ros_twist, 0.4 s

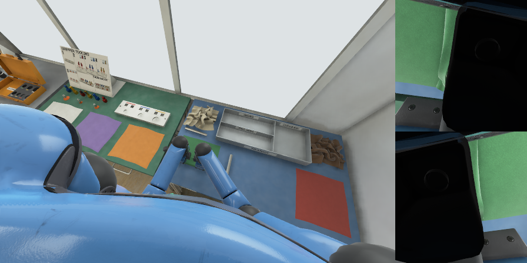R 366 78 36, 0 0 -100, 100 -3 0, 0. L 369 190 36, 0 0 -100, -100 3 0, 0. Base. Camera 95 20 896, 49 15 -86, 29 -96 0

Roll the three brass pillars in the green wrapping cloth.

right_twist: {linear: {x: 0.000, y: 0.000, z: -0.008}, angular: {x: 0.00, y: 0.00, z: 0.00}}
right_gripper: {position: 0.000}
left_twist: {linear: {x: 0.002, y: 0.001, z: -0.009}, angular: {x: 0.00, y: 0.00, z: 0.00}}
left_gripper: {position: 0.000}
cmd_vel: {linear: {x: 0.000, y: 0.000}, angular: {z: 0.000}}
